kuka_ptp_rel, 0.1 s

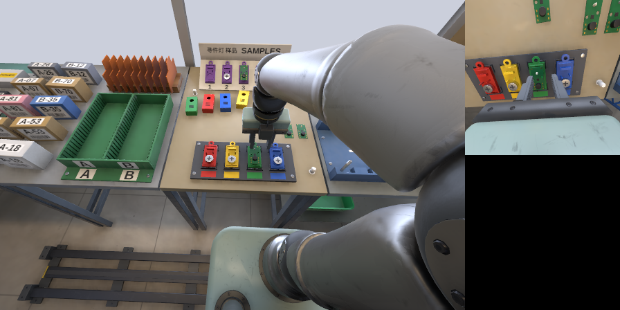R joints 16 -10 30 131 6 58 9, 333 89 64, 0 0 -100, 1 -100 0, 37. Torso joints 315. Camera 2 154 513, 54 3 -84, 5 -100 0

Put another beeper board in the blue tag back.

PTP_REL {A1 1.02, A2 1.96, A3 -1.28, A4 -1.88, A5 -1.21, A6 0.19, A7 -1.57}
